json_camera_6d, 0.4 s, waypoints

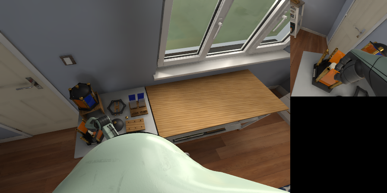R -375 256 895, -4 57 82, -92 -35 20, 0, tips 19 48 149, 32 65 151, 8 67 150, -13 52 67. Base. Camera 1787, 0 -57 -82
{"arm": {"position": [-0.375, 0.256, 0.895], "rotation": [-0.398, 0.744, -0.537, -0.916, -0.348, 0.197], "gripper": 0.000, "thumb": [0.019, 0.048, 0.149], "index": [0.032, 0.065, 0.151], "middle": [0.008, 0.067, 0.150], "ring": [-0.013, 0.052, 0.067]}, "base": [0.000, 0.000, 0.000]}

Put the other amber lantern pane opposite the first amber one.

{"arm": {"position": [-0.375, 0.261, 0.903], "rotation": [-0.391, 0.745, -0.541, -0.919, -0.344, 0.192], "gripper": 0.000, "thumb": [0.021, 0.063, 0.144], "index": [0.030, 0.057, 0.148], "middle": [0.008, 0.060, 0.147], "ring": [-0.013, 0.052, 0.067]}, "base": [0.000, 0.000, 0.000]}
